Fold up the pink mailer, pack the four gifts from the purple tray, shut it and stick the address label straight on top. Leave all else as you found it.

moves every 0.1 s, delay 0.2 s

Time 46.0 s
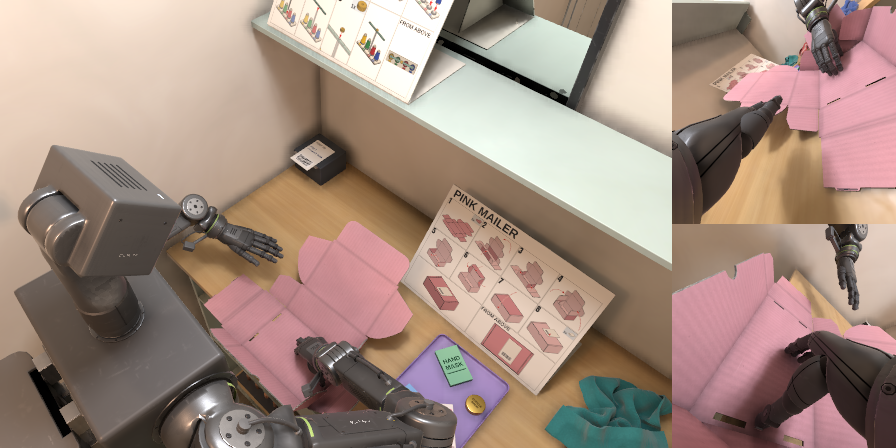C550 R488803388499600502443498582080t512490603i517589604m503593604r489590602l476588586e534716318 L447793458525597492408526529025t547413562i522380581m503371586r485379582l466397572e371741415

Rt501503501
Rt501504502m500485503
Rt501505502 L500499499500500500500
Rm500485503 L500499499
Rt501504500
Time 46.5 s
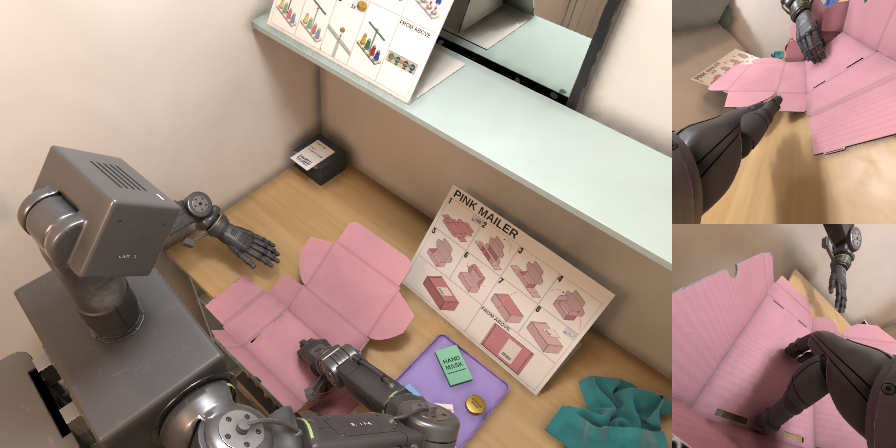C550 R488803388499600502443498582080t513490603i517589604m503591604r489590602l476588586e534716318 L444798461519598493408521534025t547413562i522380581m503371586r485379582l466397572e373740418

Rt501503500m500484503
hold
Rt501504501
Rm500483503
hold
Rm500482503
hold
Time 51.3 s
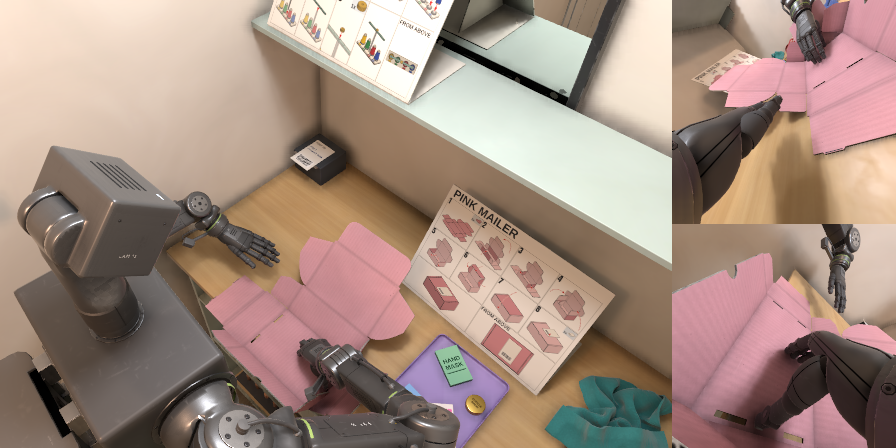C550 R488803388499600503443497582080t513490603i517589604m503590605r489590602l476588586e534716318 L444797461520598492408521534025t547413562i522380581m503371586r485379582l466397572e373740418

Rm501478502
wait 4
Rm501477502 L502502499501501501500
L506517501502504505500
L513532501504507510500
L521532496504511509500
L526520489503512507500
Rt499504500 L517504480504511508500
L505492473506508510500
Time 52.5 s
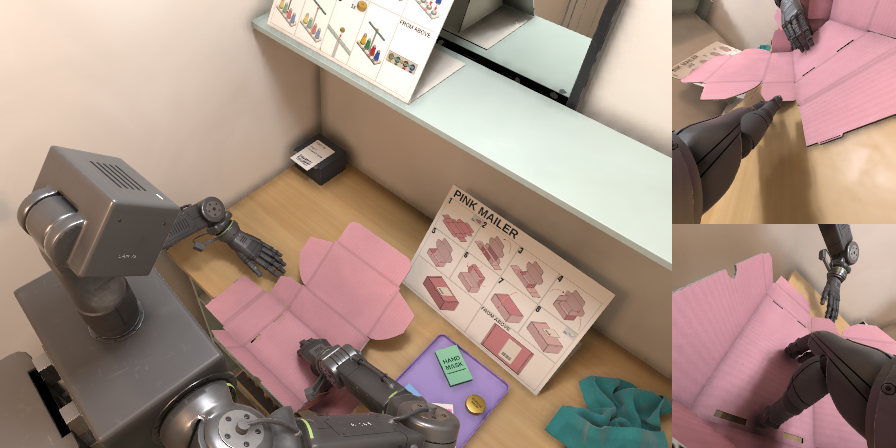C550 R488803388499600503443497582080t513490603i517589604m504590605r489590602l476588586e534716317 L449807460510599495411511544025t547413562i522380581m503371586r485379582l466397572e382742422

L494482468505504509500
L491475464503500505500
L492474462501498502500
L496477459500497500500i501499499
L503483458499497500500
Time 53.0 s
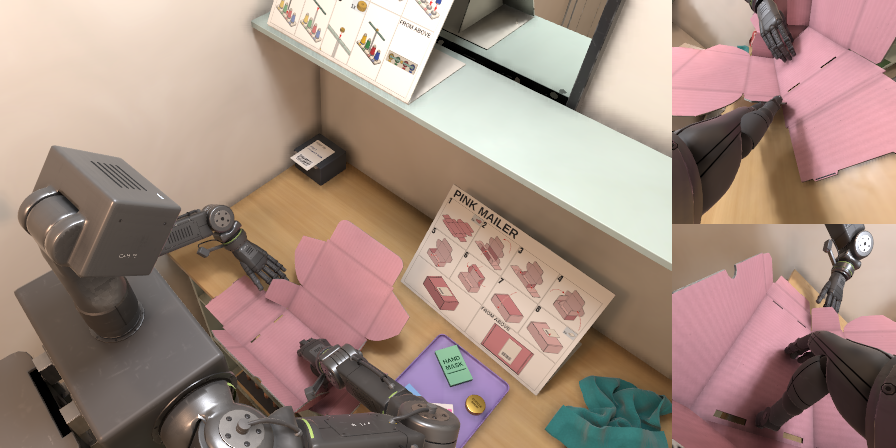C550 R488803388499600503443497582080t512491602i517589604m503590605r489590602l476588586e534716317 L448801448500600500413500549024t547413562i522380582m503371586r485379582l466397572e373740418

L510490458499497500500i502498498
L520500462
L527509467500498500500
Rt500502501 L529517474i500501501m502498498
L525518482
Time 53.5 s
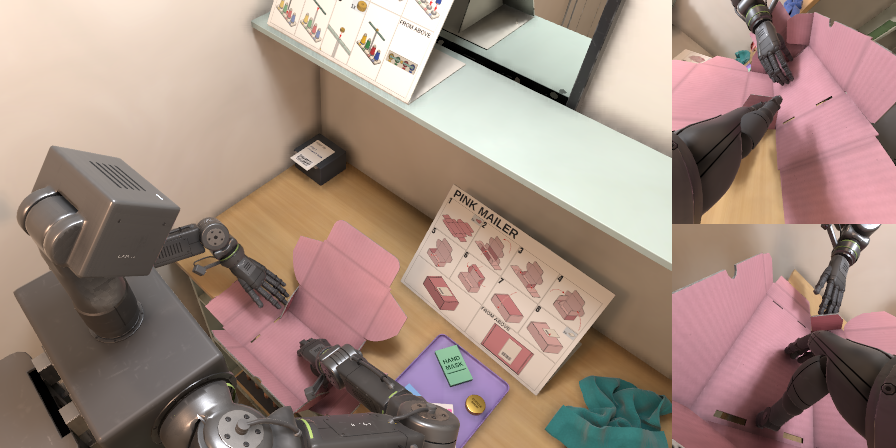C550 R488803388499600503443497582080t512491602i517589604m503590605r489590602l476588586e534716318 L453798432500600500411500546025t547413562i523379580m503372587r485379582l466397572e369742412

L506504497r500501501
L487487514500501499500
Rm500477501 L474481532500502500500m500501501e484485515
L469486541500502500500r500499500
L464494531500498500500m499501501
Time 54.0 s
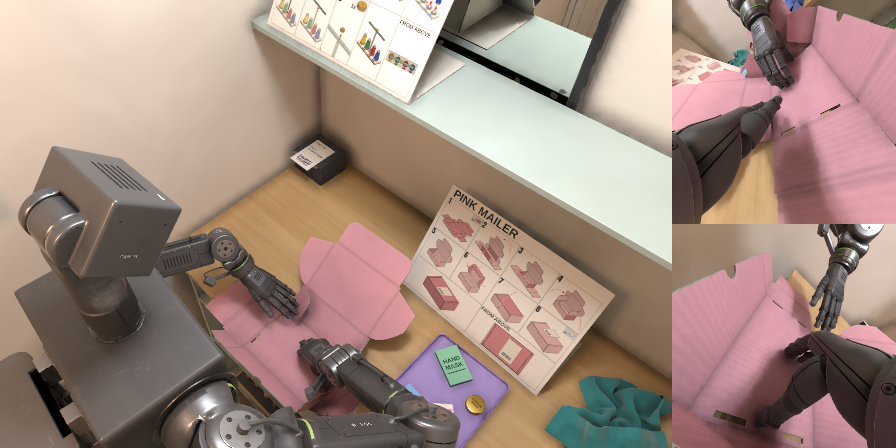C550 R488803388499600503443497582080t513491603i517589604m504590605r489590602l476588586e534716318 L454798433500600500411500546025t547413562i523380582m504371585r485379582l466397572e370742412

L457499511500493500500
Rt501503500 L445503487500486501500
L437504470500481501500r500500499e443479450
Rm500479502 L434506459500475501500r500500499e443477433
Rt501503501 L435507454500472500500r500500499e450474421
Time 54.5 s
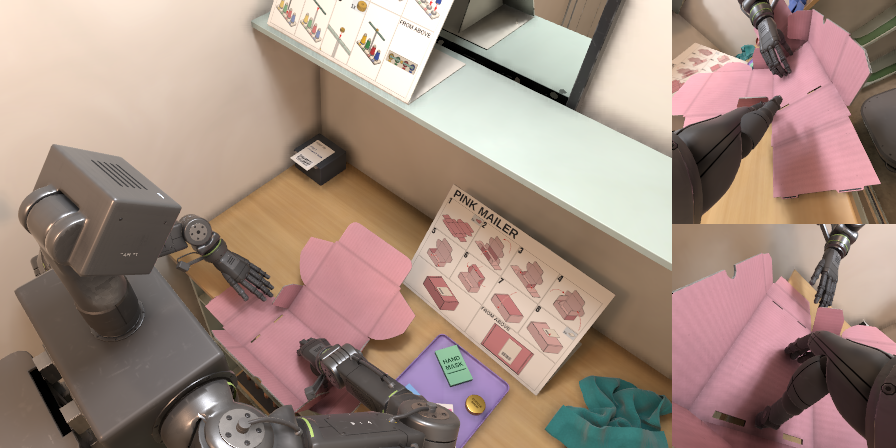C550 R488803388499600503443497582080t513491603i517589604m503587605r489590602l476588586e534716318 L435797437501600499406501535024t547413562i523380582m503372586r485378582l466397572e355735407

Rm501482502 L438508451500472500500e460471416
Rm501483502 L442509447500474500500e470467415
Rm501484502 L448512441500479499500e480465419
Rm501485502 L457513439501483498500
Rm501486502 L472510454r500500501
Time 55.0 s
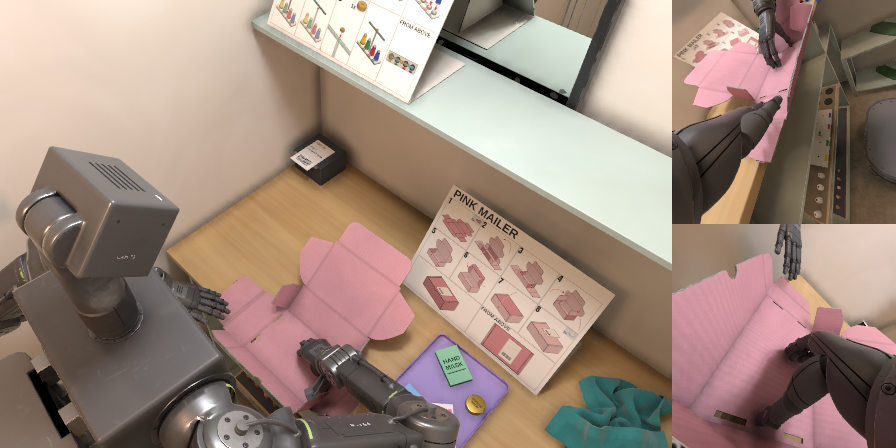C550 R488803388499600503443497582080t512492603i517589604m503585605r489590602l476588586e534716318 L409801417502600499400502498024t547413562i523380582m503372586r485378581l466397572e338723374

Rm501487502
L497502492
Rm501488502
Rt502501500 L501500500
Rm501489502
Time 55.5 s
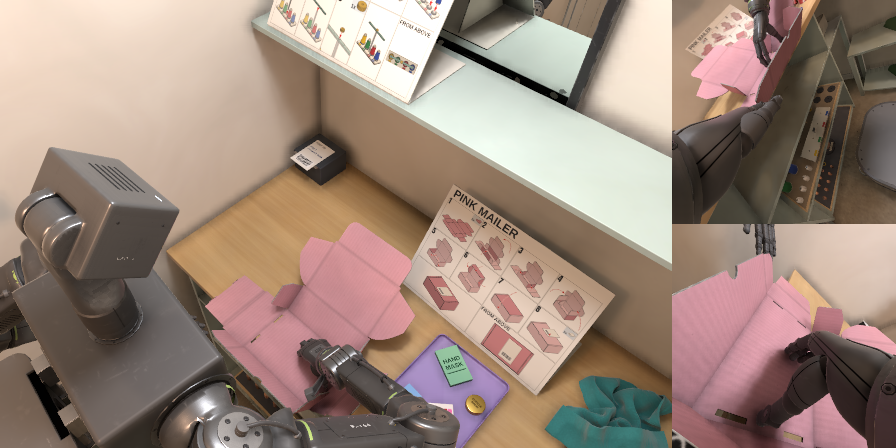C550 R488803388499600503443497582080t513493603i517589604m503586606r489590602l476588586e534716318 L402804405504600501401504490024t547413562i523380582m503372586r485378582l466397572e337717362

Rm501490502 L501500500500499500500
Rm501491503 L501500500
hold
Rt502501501m501492503
hold
Rm501493502
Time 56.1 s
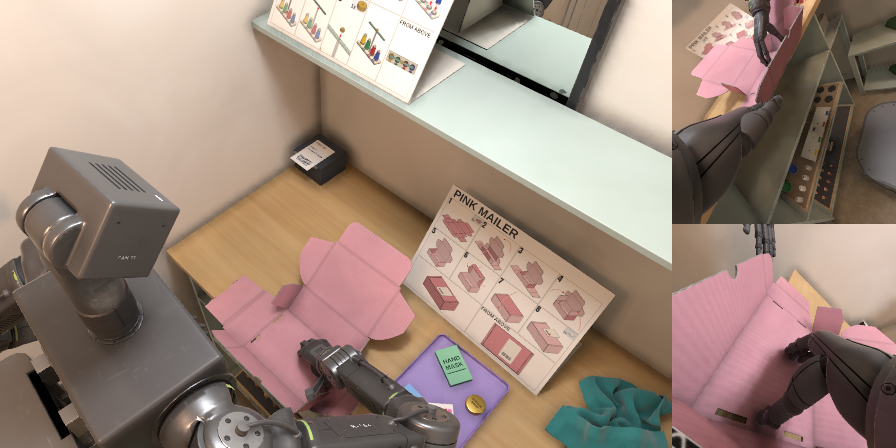C550 R488803388499600503443497582080t513493603i517589604m504587606r489590602l476588586e534716317 L402804405504600501401504489024t547413562i523380582m503372586r485378582l466397572e337717362

hold
Rt503500500m501494502
hold
Rm500495501
Rm500496501
hold
Rm500497502
hold
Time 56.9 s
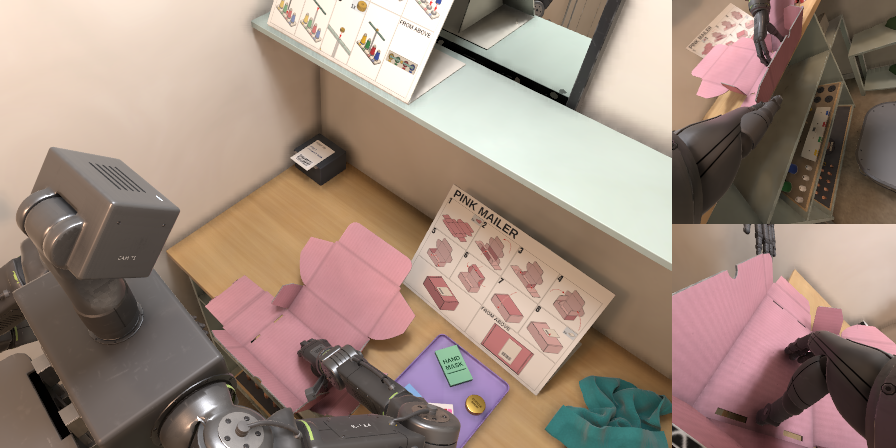C550 R488803388499600503443497582080t513494603i517589604m503587605r489590602l476588586e534716318 L402804405504600501401504489024t547413562i523380582m503372586r485378582l466397572e337717362

Rm500497502
Rm500498502
hold
hold
Rm500499501
hold
Rm500500501
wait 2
Rt503499500m500501502
hold
Rt504499500
hold
Rm500501501
hold
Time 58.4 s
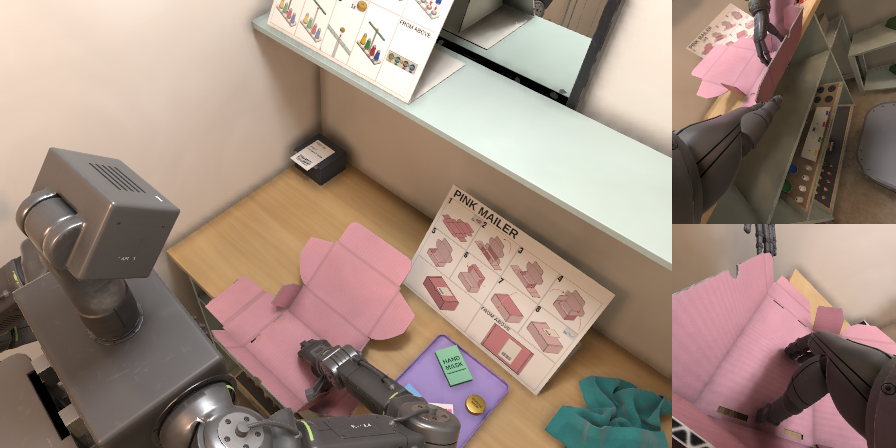C550 R489803387500600503443498582080t515493604i517589604m503589605r489590602l476588586e534715317 L402803405504600501401504489024t547413562i523380582m503372586r485378582l466397572e337717362

Rt502500499
Rt501500499m500502501
Rt501500500
Rt501500500
R500509498
Rm501502501
Rt501500500
Rt500501500
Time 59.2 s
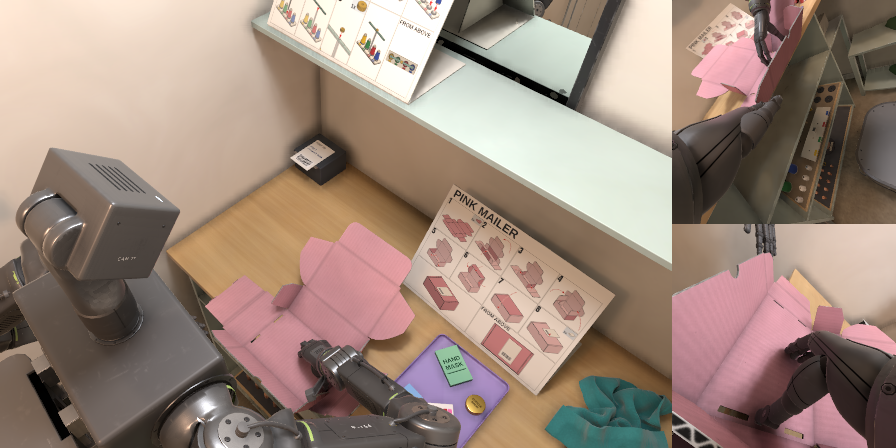C550 R489803387500600503443498582080t514493603i517589604m503589605r489590602l476588586e534716317 L402803405504600501401504489024t547413562i523380582m503372586r485378582l466397572e337717362

Rt499500500
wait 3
Rm500502501
Rt499500500
hold
Rt498500500 L501500500
L513507486499500501500
L529517467499500502500
Rm501503501 L540521457e523520475
L541518459500501502500r500500499e521518481
L533511474500501502500e514514492
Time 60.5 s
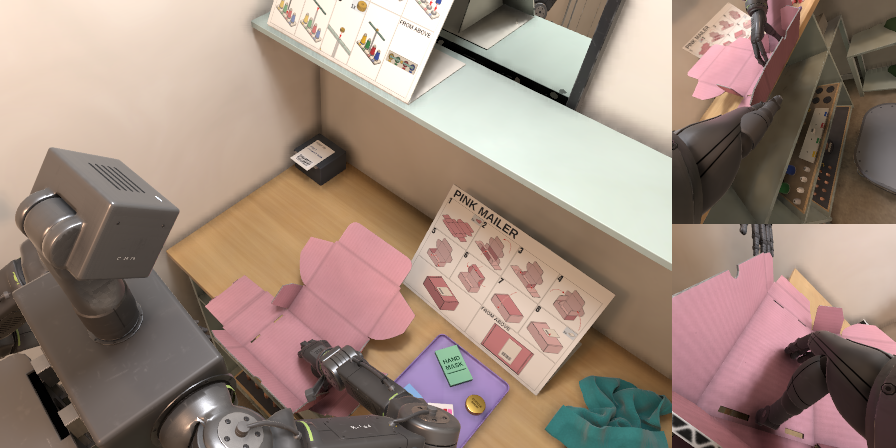C550 R489803387500600503444498583080t514493603i517589604m503589605r489590602l476588586e534716317 L406807399502600500401502489024t547413562i523380582m503372586r485378582l466397572e341721356

Rt498500500 L523505489e508510500
L510494509499502501500
L499484526499505500500
Rt497500500 L494476540500508500500
L496474545500511500500
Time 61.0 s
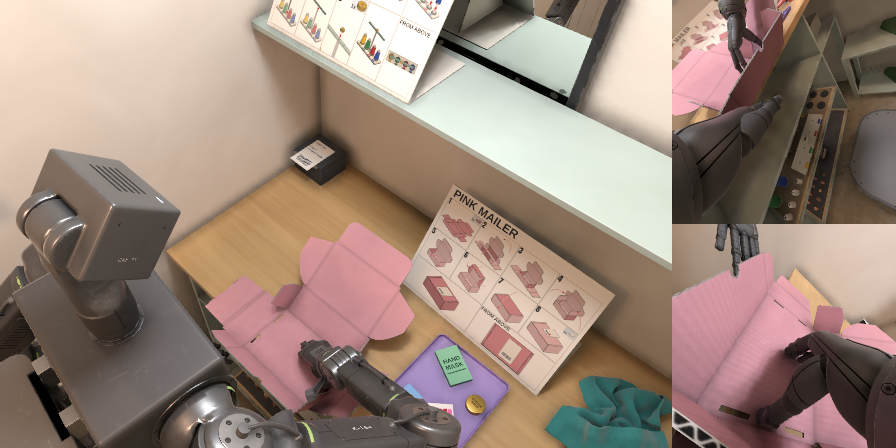C550 R489803387500600502444498583080t514494603i517589604m503590605r489590602l476588586e534716317 L417809391500600500400500490024t547413562i523380582m503372586r485378581l466397572e344724357

L505476545500514500500
Rm501502501 L515479544500518500500
L528485538500521500500r499499500e508515564
L538490531500523500500e519521562
L544497517500524500500m499498498
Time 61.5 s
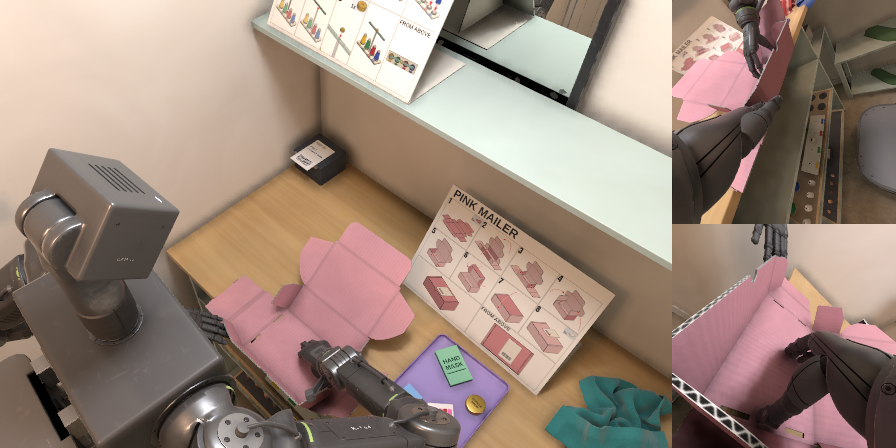C550 R489803387500600502444498583080t514494603i517589604m503590605r489590602l476588586e534716317 L418800409500600500400500509024t547413562i523380582m504372587r486380583l466397572e339725381

L545502504500525500500m499497497r500500499
L538509489499526499500m499497497r500501500
L528515479499525500500i501497497
Rm501503501 L511509487499512500500r500501500
L497496503500494500500t495498500i501499498m500501501r500501500
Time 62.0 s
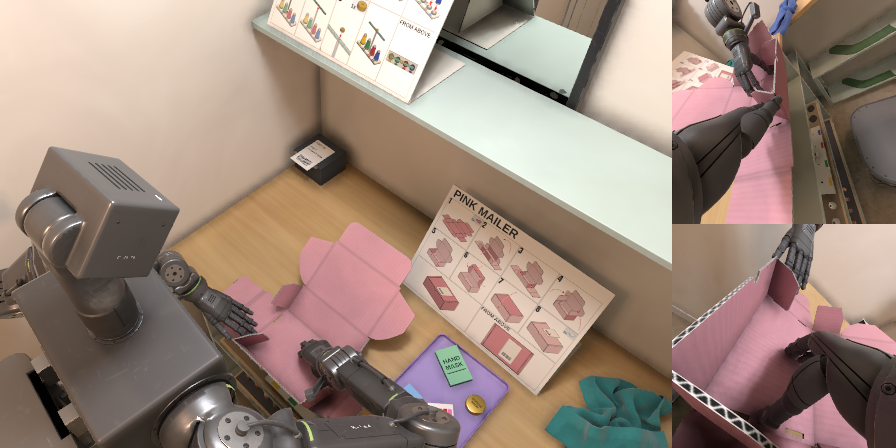C550 R489803387499600503444498583080t513493603i517589604m504589605r489590602l476588586e534716317 L435800412500600500410500544025t549413562i522380582m504371585r485380584l466397572e351734400

L479487513501478500500t494497500r500497496e477485477
Rt501502500 L462486512501471501500t493497500e466476463
Rt501501500 L451497506500470499500t497499500e465472453
Rt501501500m499500501 L448511501500471497500t499500500i501499499
Rt502501500 L452521489500469494500i500500501
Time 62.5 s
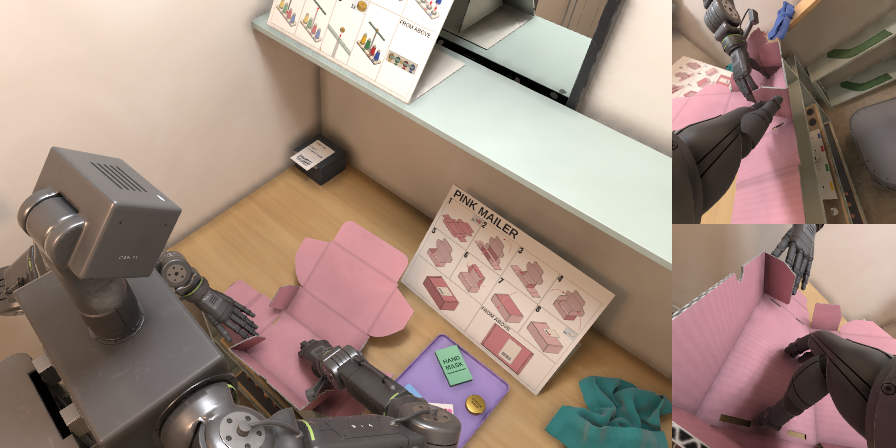C550 R489803387499600502443498582080t511493602i517589604m505592605r489590602l476588586e534716317 L429798413501600499405501532025t547412562i523379580m503371586r485381586l466397572e343729392

Rm499499501 L456526473500466491500
Rt503501501m499498502 L465527464501465489500t501500500r500501500e493480431
Rt504501501 L474529463502467488500r500498497e502487441
Rm499498502 L486535472503472490500e519505444
Rm499497502 L496541483503478492500e539522443
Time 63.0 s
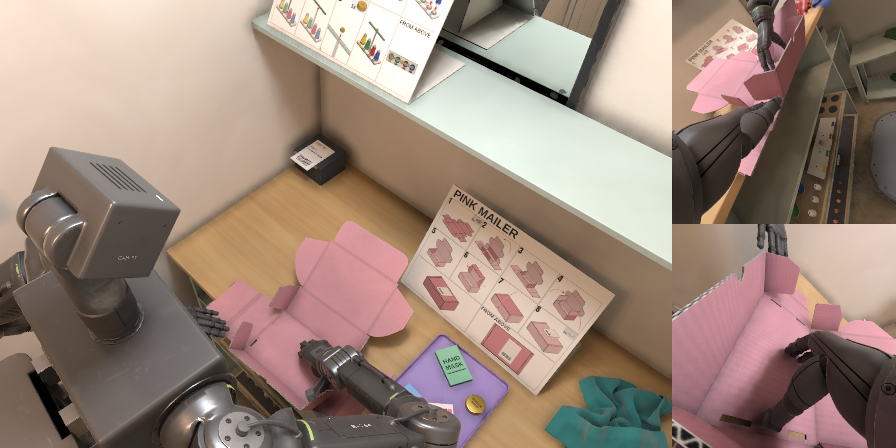C550 R489803387500600503443498582080t511492602i517589604m504592605r489590602l476588586e534716318 L411807404515599502403515482025t547413562i523379581m503371586r486382587l466397572e337720367

Rt505501500 L502534491503486494500e541526453
L504520497
hold
Rt505501500m499496501 L501502501500499500500
Rm499495502
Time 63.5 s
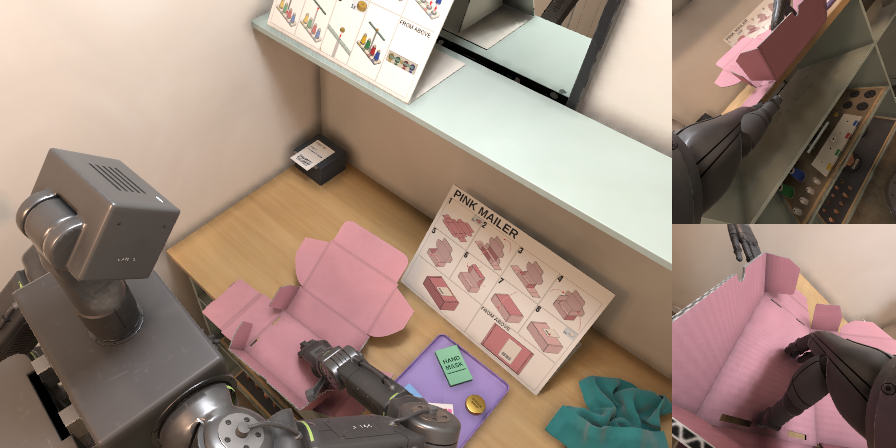C550 R489803387500600503443498582080t512493602i517589604m504592605r489590602l476588586e534715318 L411818399523597509410524464025t547413562i523379581m503371586r486381586l466397572e349727351

Rm499495502
Rt506501501m499495502
Rm499494502
hold
hold
Rm499494502
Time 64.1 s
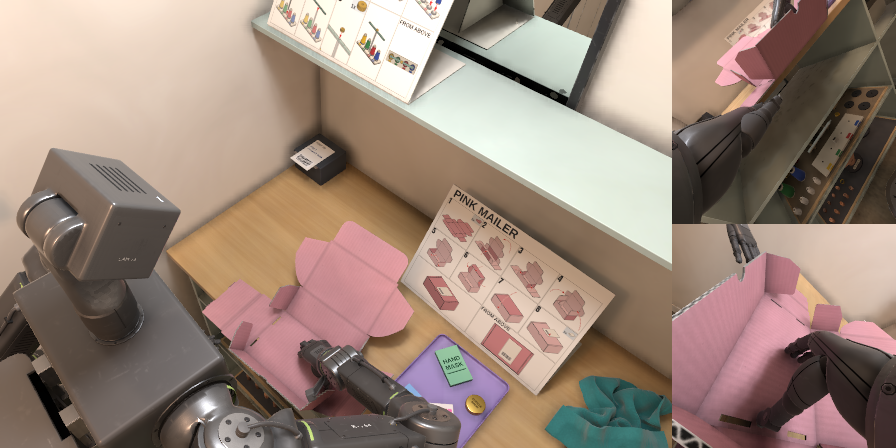C550 R489803387500600502443498582080t513492602i517589604m503591605r489590602l476588586e534715318 L411818400523597509410524463025t547413562i523379581m503371586r486381586l466397572e349727351

hold
hold
hold
Rm499493503
Rt504501500
hold
Rt503501500
Rm499492502
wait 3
Rm499491502
hold
hold
Rm500491503
hold
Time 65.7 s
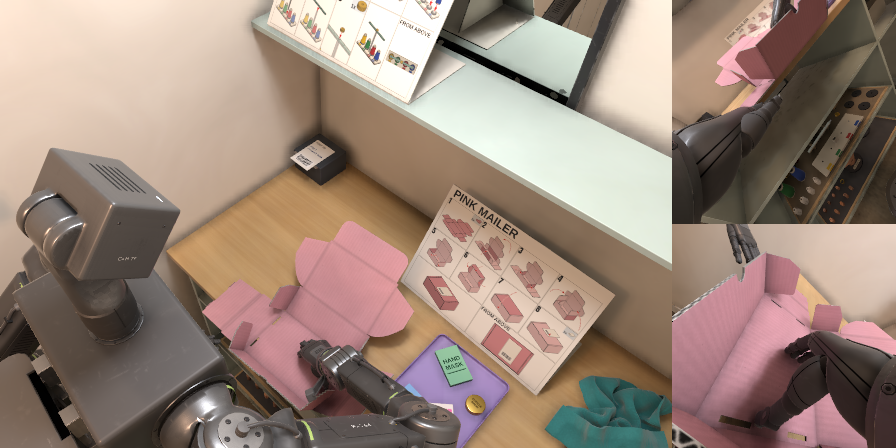C550 R489803387499600503443497582080t514491602i517589604m503591605r489590602l476588586e534715318 L411818400523597509410524463025t547413562i523379581m503371586r486381586l466397572e349727351

hold
Rm499490503
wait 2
Le507502492
Le513504486
hold
Rm500490502
Rm500489502
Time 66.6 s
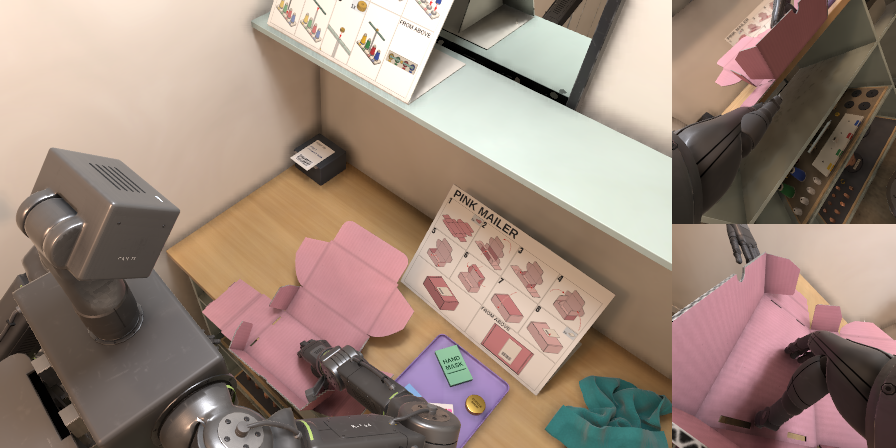C550 R489803387499600503443497582080t514491602i517589604m503591605r489590602l476588586e534715318 L411818400523597509410524463025t547413562i523379581m503371586r486381586l466397572e352728348

hold
Rt502502500
hold
hold
hold
Rm500488503
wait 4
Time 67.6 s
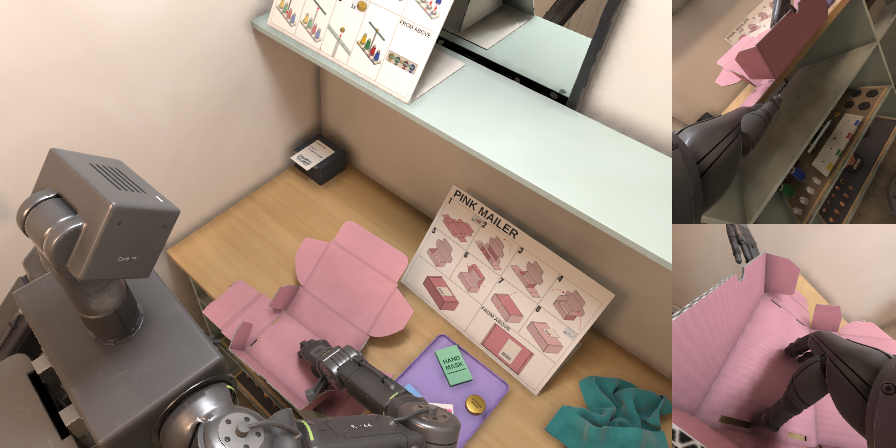C550 R488803387499600503443497582080t514491602i517589604m503590605r489590602l476588586e534716318 L411818400523597509410524463025t547413562i523379581m503371586r486381586l466397572e352728348

hold
hold
Rm499487503
hold
hold
hold
Rm500487502
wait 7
Rt501502500
hold
Rt501502501
hold
hold
Rt500502501 L504505493500497500500
L510509488500495500500
L520508493500495500500e505506502
Rm500488503 L530504505e490508526
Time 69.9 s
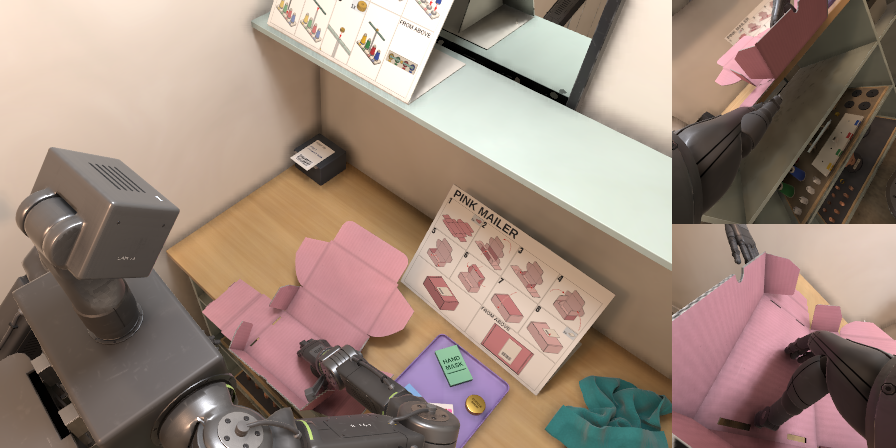C550 R488803388499600503443497582080t514491603i517589604m503589605r489590602l476588586e534716318 L412820398523597509411525461025t547413562i523379581m503371586r486381586l466397572e354728345

Rt500502500 L536501516e479510550
L536499521e476511567
L524495520e475504570
L509491517e475494566
L495484515500500501500
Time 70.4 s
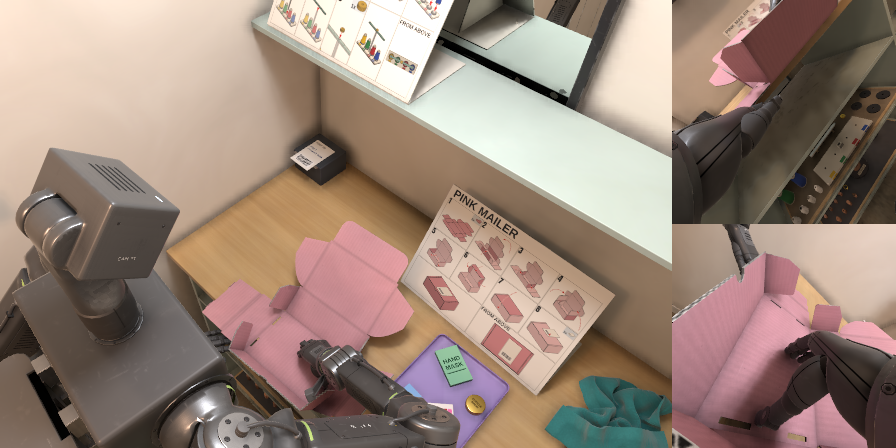C550 R488803388499600503443497582080t514492602i517589604m503590605r489590602l476588586e534716317 L424821403522597510412524459025t547413562i523379581m504372586r486381586l466397572e348732364

L490478516500501501500m500499499
L491474517499506501500
L496474519499513502500
L504474520498522503500
Rm501487502 L510475522498529504500
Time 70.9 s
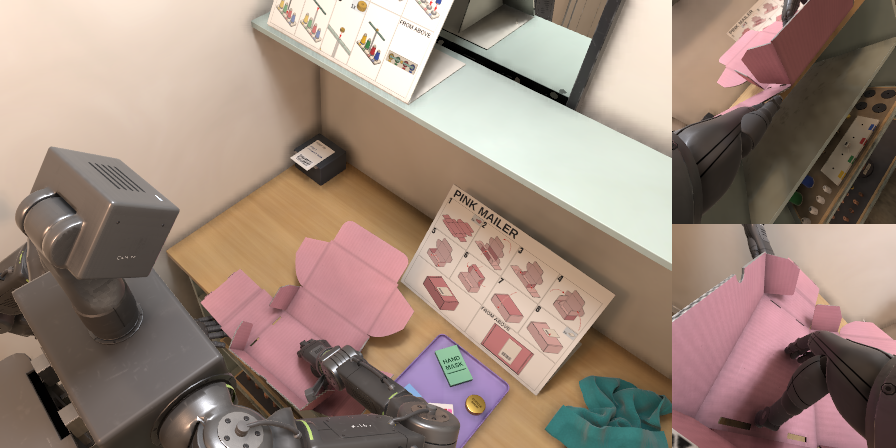C550 R488803387499600503443497582080t514492602i517589604m503590605r489590602l476588586e534716317 L422811410521597508409522466024t547413562i523380583m504371586r486381585l466397572e339723390

Rt500502500 L515475522498533506500
L517476519499533508500
R502501501500500500500 L502500501500500500500
hold
hold
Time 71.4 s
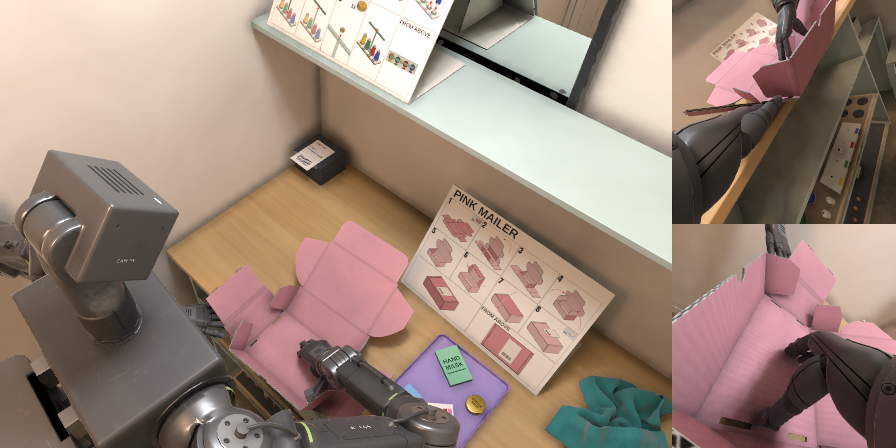C550 R488803387499600503443497582080t514492602i517589604m503590605r489590602l476588586e534716317 L424807413520598503404520482024t547413562i522380583m504371586r486381585l466397572e341717411

Rt499498501m501495501 Li500499498
Rt499497501m500498501 Li500499498
Rt499497501m500501501 L502501500
Rm500503500 L503504499i500499498
Rm500504500 L504507498i500500499
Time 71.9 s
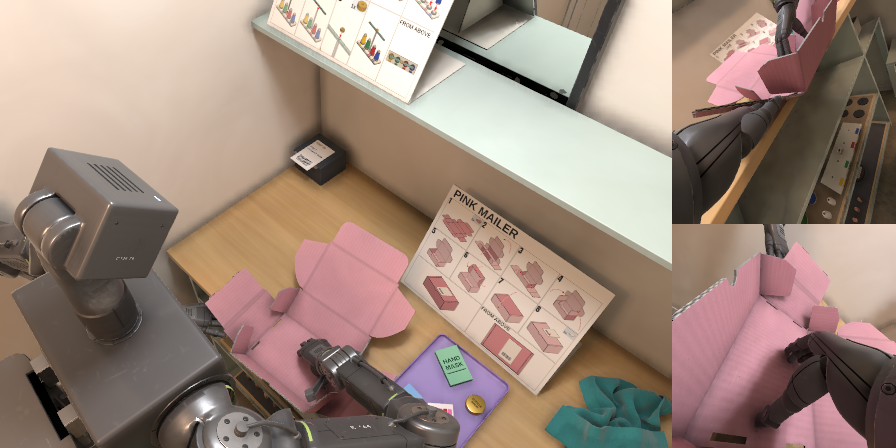C550 R488802388499600504443496582080t513490603i517589604m504580607r489590602l476588586e534716317 L424807413520598503404520482025t547413562i522380581m504371586r486381585l466397572e341717411

Rm499506499 L505509497i501501500
Rm498508499 L503498499500500497500
R500504499498500499500m498509499 L504498500502500492500
R500505499497500499500m498508499 L502501502503499488500e502534394
R500506499m499508499 L499510500504498486500
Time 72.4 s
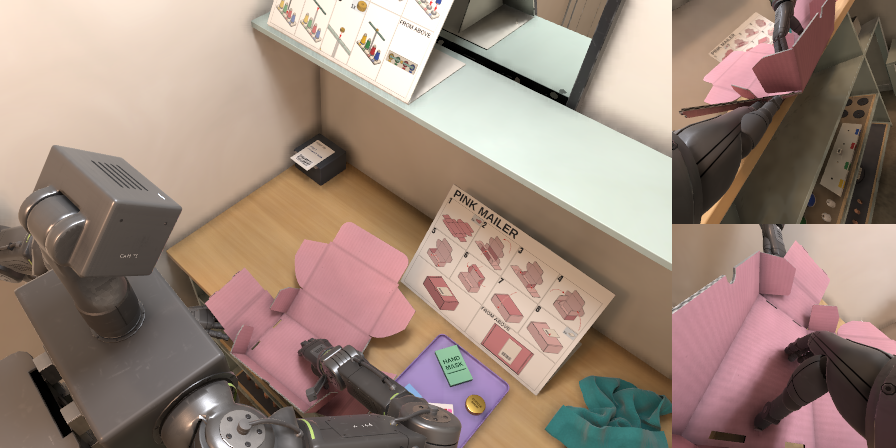C550 R489803388499600504443496582080t513490603i517589604m504585606r489590602l476588586e534716317 L427808413524597503404524483024t547413563i522381581m504371586r486381585l466397572e340720405

R500508498496500499500t499500500m499507500 L498513498504498485500i500499499
R500509499 L502513497504498483500
R500510499496500499500m500504501 L505511498504498483500
Rm500502501 L505508500503499488500i501499500
Rm500500502
